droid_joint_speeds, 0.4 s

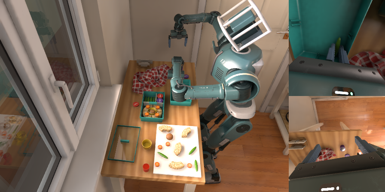R joints 121 84 -109 115 -83 100 -70, 359 -402 153, 0 -1 -100, -98 -19 1, 110. L joints 79 0 -91 91 -102 90 1, 369 -90 18, 1 0 -100, 100 0 1, 14. Torso joints 416. Base. Camera 438 1136 1099, 9 -71 -70, -100 -10 -3

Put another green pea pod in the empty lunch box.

[0.00, 0.00, 0.00, 0.00, 0.00, 0.00, 0.00, 0.00, 0.04, 0.00, 0.04, 0.02, 0.04, 0.04, 0.01, 0.74, 0.000, 0.000, 0.000, 0.000]
